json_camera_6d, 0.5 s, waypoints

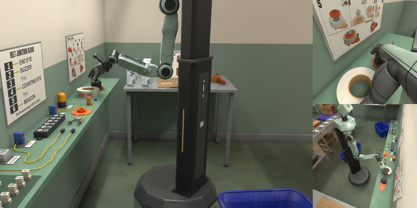R -448 -151 2079, -56 83 8, -26 -27 93, 115, tips 19 -43 126, 27 156 126, 5 155 127, -17 155 123. Base. Camera 533, 1 -96 -28
{"arm": {"position": [-0.448, -0.151, 2.079], "rotation": [-0.789, -0.495, -0.364, -0.260, -0.268, 0.928], "gripper": 0.115, "thumb": [0.019, -0.043, 0.126], "index": [0.027, 0.156, 0.126], "middle": [0.005, 0.155, 0.127], "ring": [-0.017, 0.155, 0.123]}, "base": [0.000, 0.000, 0.000]}

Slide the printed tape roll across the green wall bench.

{"arm": {"position": [-0.459, -0.111, 2.086], "rotation": [-0.789, -0.495, -0.364, -0.260, -0.267, 0.928], "gripper": 0.115, "thumb": [0.020, -0.039, 0.128], "index": [0.027, 0.152, 0.129], "middle": [0.005, 0.153, 0.130], "ring": [-0.016, 0.152, 0.128]}, "base": [0.000, 0.000, 0.000]}
